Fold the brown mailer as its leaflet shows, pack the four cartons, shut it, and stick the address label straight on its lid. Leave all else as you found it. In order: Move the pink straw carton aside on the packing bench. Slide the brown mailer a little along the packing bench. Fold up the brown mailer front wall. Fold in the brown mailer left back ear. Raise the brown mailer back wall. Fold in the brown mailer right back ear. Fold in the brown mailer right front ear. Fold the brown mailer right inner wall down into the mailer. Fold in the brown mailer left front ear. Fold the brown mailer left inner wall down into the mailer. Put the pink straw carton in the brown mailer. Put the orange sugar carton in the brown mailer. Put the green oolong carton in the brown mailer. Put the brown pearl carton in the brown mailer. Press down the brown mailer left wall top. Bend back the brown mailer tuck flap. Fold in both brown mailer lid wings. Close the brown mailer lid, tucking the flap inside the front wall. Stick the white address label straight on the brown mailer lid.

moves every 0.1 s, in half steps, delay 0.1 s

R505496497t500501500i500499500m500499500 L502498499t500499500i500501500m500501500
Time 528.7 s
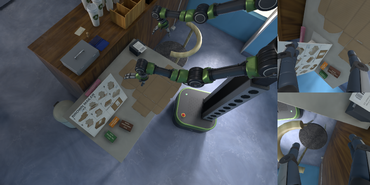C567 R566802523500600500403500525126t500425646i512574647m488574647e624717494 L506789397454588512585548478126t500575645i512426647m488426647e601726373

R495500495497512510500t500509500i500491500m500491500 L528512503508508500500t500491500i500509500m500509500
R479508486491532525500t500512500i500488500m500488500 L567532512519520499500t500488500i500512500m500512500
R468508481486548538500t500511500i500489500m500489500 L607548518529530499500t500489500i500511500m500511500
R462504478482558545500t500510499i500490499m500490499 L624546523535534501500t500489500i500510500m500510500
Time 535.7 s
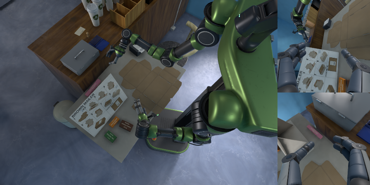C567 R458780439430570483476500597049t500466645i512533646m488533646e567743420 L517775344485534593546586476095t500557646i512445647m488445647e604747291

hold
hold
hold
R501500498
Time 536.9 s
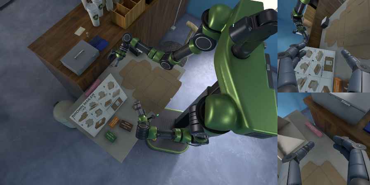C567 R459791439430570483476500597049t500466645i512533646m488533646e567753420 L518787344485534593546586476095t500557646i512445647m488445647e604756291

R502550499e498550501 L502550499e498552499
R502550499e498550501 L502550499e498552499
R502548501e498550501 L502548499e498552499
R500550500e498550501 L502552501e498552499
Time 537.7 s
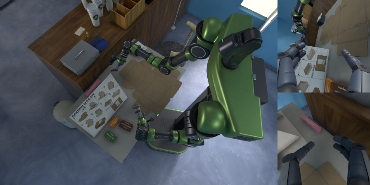C567 R459810439430570483476500597049t500466645i512533646m488533646e567770420 L518805344485534593546586476095t500557646i512445647m488445647e604774291

R502548499e500552500 L502550499e498552499
R502542499e500552500 L501544498e498552499
R502532499e498548499 L501534498e498550499
R502518499
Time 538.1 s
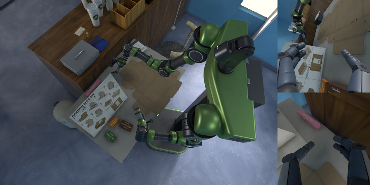C567 R459818439430570483476500597049t500466645i512533646m488533646e567779420 L518813344485534593546586476095t500557646i512445647m488445647e604783291

hold
hold
hold
hold
R473508476
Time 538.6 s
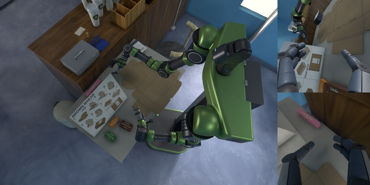C567 R459819439430570483476500597049t500466645i512533646m488533646e567783420 L518815344485534593546586476095t500557646i512445647m488445647e604786291

R446516453
R426522435
R422524429
R422522429500498500500
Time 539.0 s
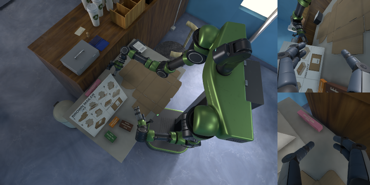C567 R452822433430570483476500597049t500466645i512533646m488533646e563782419 L518815344485534593546586476095t500557646i512445647m488445647e604786291

R423522430
R429522433
R434522437
R441522441
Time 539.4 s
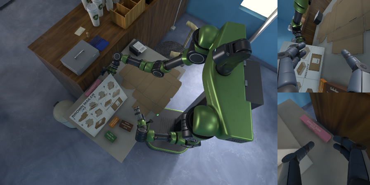C567 R438826421431570482475500597049t500466645i512533646m488533646e552777418 L518815344485534593546586476095t500557646i512445647m488445647e604786291

R446520446
R456520455 L502500501
R466520464
R481520478
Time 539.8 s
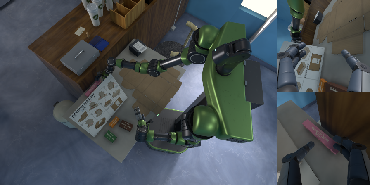C567 R428830411431570482475500597049t500466645i512533646m488533646e543772416 L518815344485534593546586476095t500557646i512445647m488445647e604786291

R492518490
R501512498
hold
hold
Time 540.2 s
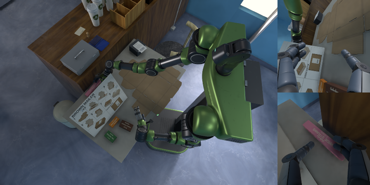C567 R425833409430570482475500597049t500466645i512533646m488533646e539769416 L518815344485534593546586476095t500557646i512445647m488445647e604786291

hold
R515504512498500499500
R528504528
R539504539m500501501
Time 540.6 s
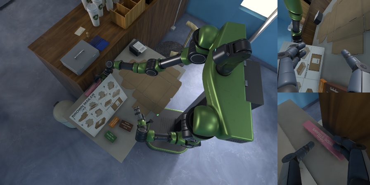C567 R426833410430569482475499597049t500466645i512533646m488532646e540769416 L518815344485534593546586476095t500557646i512445647m488445647e604786291

R543504542m500502501
R545504541
R545504539m500503501
R549504534
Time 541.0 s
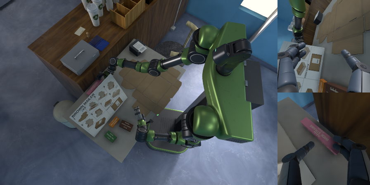C567 R432833416430569482475500597049t500466645i512533646m488531646e545773417 L518815344485534593546586476095t500557646i512445647m488445647e604786291

R552504528m500504501
R556506523
R557506517
R557502513m500501500
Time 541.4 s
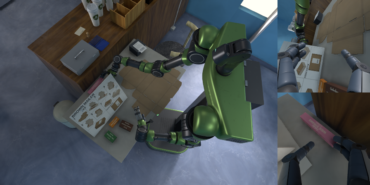C567 R441834421430569482475500597050t500466645i512533646m488534647e553777418 L518815344485534593546586476095t500557646i512445647m488445647e604786291

R556498509m500499499
R557498503
R558498501m500499500
R558498499
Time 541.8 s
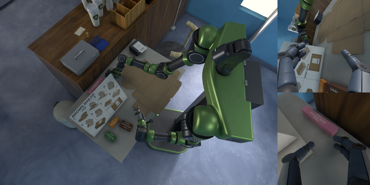C567 R450834423430570482475500597050t500466645i512533646m488534646e562782416 L518815344485534593546586476095t500557646i512445647m488445647e604786291

R557498496
R558500493
R552496491
R537482493
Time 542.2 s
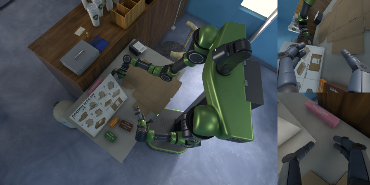C567 R460834422430570482475500597050t500466645i512533646m488533647e571786413 L518815344485534593546586476095t500557646i512445647m488445647e604786291

R513468499501498498500t500499500i500501500m500501500
R485468509502490494500
R462476517505484491500
R448488523506478487500
